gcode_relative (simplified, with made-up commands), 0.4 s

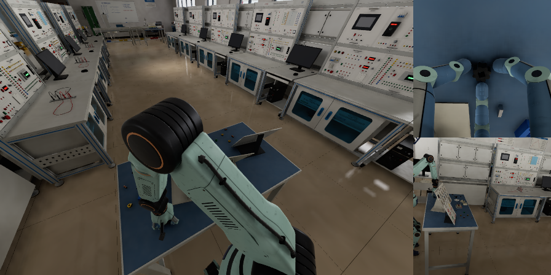R 324 199 15, 0 0 -100, 77 64 0, 34, tips 0 -25 147, 22 12 146, -21 12 146. Base. Camera 41 164 748, 61 -41 -68, -56 -83 0

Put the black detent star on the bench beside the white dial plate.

G91 G1 X0.5 Y0.2 Z-1.0 A0.0 B0.0 C0.0 S24.1
M100 (thumb) 0.0 4.5 -0.1
M100 (index) -3.5 -2.3 -0.1
M100 (middle) 4.3 -2.1 -0.1
